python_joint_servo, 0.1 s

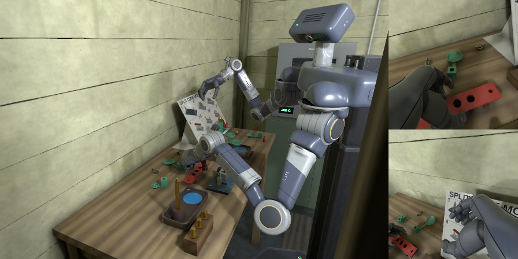R joints 68 62 -31 100 88 -97 37, 456 -302 281, 6 70 -71, 100 -9 0, 44, tips 15 17 124, 21 76 126, 4 77 126, -12 77 122, -27 79 109. L joints 39 39 -68 105 45 -70 35, 476 12 45, -13 -45 -88, -96 29 0, 35, tips 15 -13 124, 15 -82 126, 6 -43 74, -10 -40 66, -21 -39 60. Torso joints 546. Base. Camera 341 925 547, 14 -93 -34, -99 -15 -1
right.servo_j([1.190, 1.088, -0.539, 1.744, 1.534, -1.691, 0.637])
right.gripper.move(0.044)
right.move_thumb(0.015, 0.017, 0.124)
right.move_index(0.021, 0.076, 0.126)
right.move_middle(0.004, 0.077, 0.126)
right.move_ring(-0.012, 0.077, 0.122)
right.move_little(-0.027, 0.079, 0.109)
left.servo_j([0.688, 0.676, -1.181, 1.825, 0.778, -1.221, 0.614])
left.gripper.move(0.035)
left.move_thumb(0.015, -0.013, 0.124)
left.move_index(0.015, -0.082, 0.126)
left.move_middle(0.006, -0.043, 0.074)
left.move_ring(-0.010, -0.040, 0.066)
left.move_little(-0.021, -0.039, 0.060)
torso.move(0.546)
base.move(0.000, 0.000, 0.000)

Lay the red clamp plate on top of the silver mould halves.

right.move_middle(0.004, 0.077, 0.125)
left.servo_j([0.699, 0.654, -1.197, 1.809, 0.769, -1.206, 0.588])
left.gripper.move(0.033)
left.move_thumb(0.015, -0.015, 0.124)
left.move_index(0.015, -0.080, 0.126)
left.move_middle(0.006, -0.044, 0.074)
